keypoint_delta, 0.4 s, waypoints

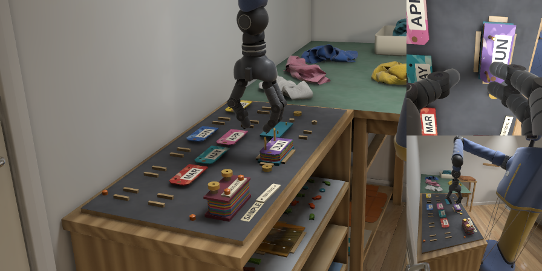R 108 508 1409, 2 100 -1, 89 -2 -45, 39, tips 0 -32 176, 15 30 178, -15 30 178. Base. Camera 617, -2 36 93, 100 6 0

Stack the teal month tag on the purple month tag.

R405531504497500503505499499t500500500i500500500m500500500 B500500500
